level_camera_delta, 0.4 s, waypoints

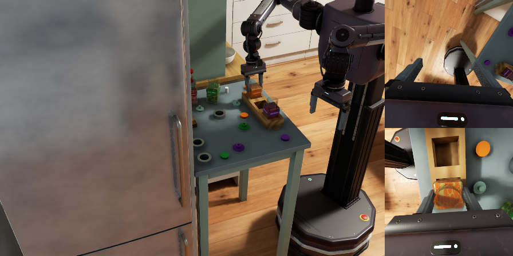R 264 1107 1769, 8 97 -23, -94 0 -33, 57. L 426 864 1180, 0 100 0, -60 0 80, 110. Base. Camera 2058, -2 60 80, 100 3 0

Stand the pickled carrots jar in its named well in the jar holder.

R500501501500501500519 L500500500 B500500500
